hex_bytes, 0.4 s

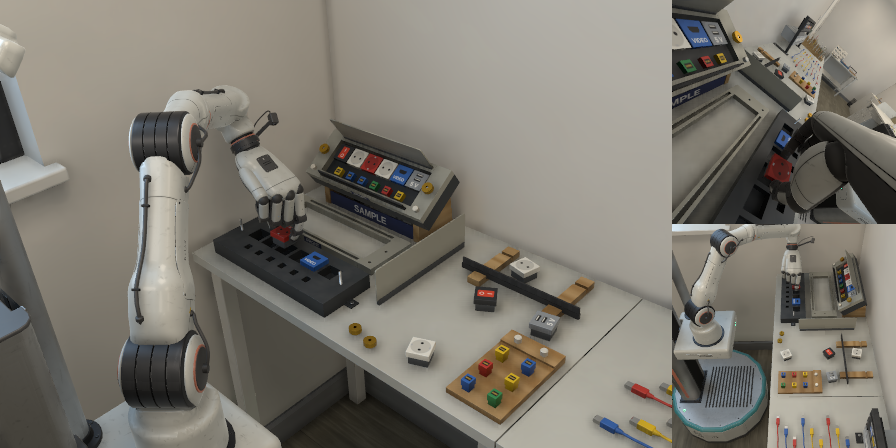R -182 840 1381, -5 100 -1, 70 3 -71, 22, tips 20 37 176, 23 98 178, 9 64 89, -14 61 79, -31 59 72. Base. Camera 929, -4 52 85, 100 8 0

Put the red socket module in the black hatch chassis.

83A82F8AC88A7567BBF2980F8027FF800800800800800800800800800800800800800800800
